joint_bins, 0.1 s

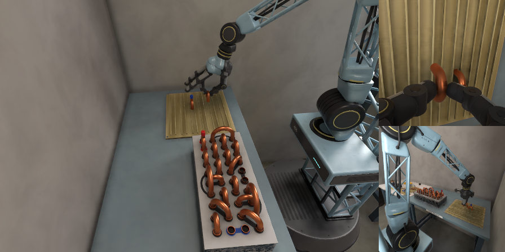R joints 9 3 -19 124 17 37 -39, 567 -207 118, 34 0 -94, 94 1 34, 10, tips 0 -18 175, 30 106 171, 0 15 178, -30 104 172. Torso joints 287. Base. Camera 684 685 694, -1 -75 -66, -100 6 -5

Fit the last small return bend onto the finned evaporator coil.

122 127 133 126 121 129 143 0 128 128 128 128 128 128 128 128 128 128 128 128 128 128 128 128
